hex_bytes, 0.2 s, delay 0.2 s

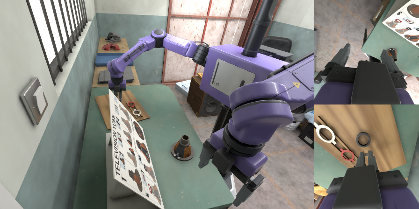R -194 570 835, -1 100 0, -99 -1 -11, 14. L 174 357 214, 0 100 0, -54 0 84, 94. Base. Camera 638, 4 58 81, 100 -7 0

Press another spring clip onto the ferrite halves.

A8672F7CD7FF7FE4B6FFF800800800800800800000800800800
